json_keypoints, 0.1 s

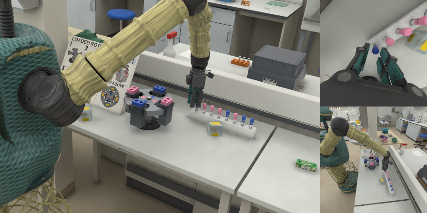R 806 -218 90, 0 0 -100, -62 -79 0, 30. Base. Camera -518 -1110 881, 68 56 -46, 66 -74 7
{"arm": {"points": [805.6, -218.1, 210.0, 821.1, -198.3, 90.0, 790.0, -238.0, 90.0]}, "base": [0.0, 0.0, 0.000]}

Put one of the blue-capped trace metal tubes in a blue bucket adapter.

{"arm": {"points": [805.8, -218.4, 210.7, 815.1, -206.5, 90.6, 796.4, -230.4, 90.7]}, "base": [-0.2, 0.0, 0.000]}
